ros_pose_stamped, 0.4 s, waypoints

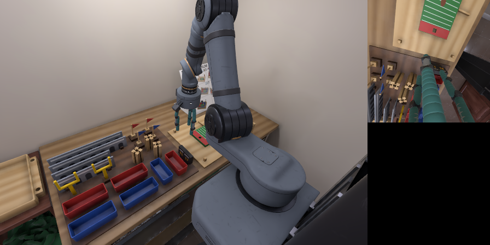R 483 -83 156, -1 0 -100, -50 -87 1, 64. Base. Camera -5 356 719, 59 -51 -63, -61 -79 6
pose: {position: {x: 0.4828, y: -0.0832, z: 0.1557}, orientation: {x: 0.966, y: -0.258, z: -0.005, w: 0.002}}
gripper: {position: 0.0643}
base: {forward: 0.0000, left: 0.0000, turn_left: 0.000}

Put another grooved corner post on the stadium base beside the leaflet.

pose: {position: {x: 0.5211, y: 0.0403, z: 0.1379}, orientation: {x: 0.956, y: -0.293, z: -0.003, w: -0.001}}
